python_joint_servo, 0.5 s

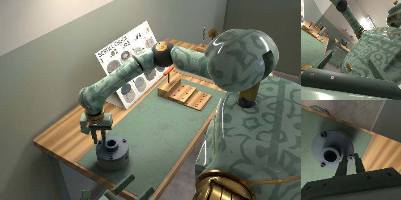R joints 103 10 -118 68 130 -80 143, 558 -74 84, 0 0 -100, 92 38 0, 22. L joints 24 47 -41 106 -57 91 -94, 300 109 175, -41 -89 21, -75 46 47, 110. Torso joints 345. Base. Camera 51 568 897, 32 -72 -62, -92 -39 -2
right.servo_j([1.800, 0.181, -2.063, 1.190, 2.267, -1.399, 2.499])
right.gripper.move(0.022)
left.servo_j([0.422, 0.828, -0.717, 1.854, -0.994, 1.595, -1.638])
left.gripper.move(0.110)
torso.move(0.345)
base.move(0.000, 0.000, 0.000)

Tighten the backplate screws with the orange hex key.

right.servo_j([1.861, 0.247, -2.024, 1.264, 2.297, -1.472, 2.408])
right.gripper.move(0.062)
left.servo_j([0.423, 0.827, -0.718, 1.854, -0.995, 1.594, -1.637])
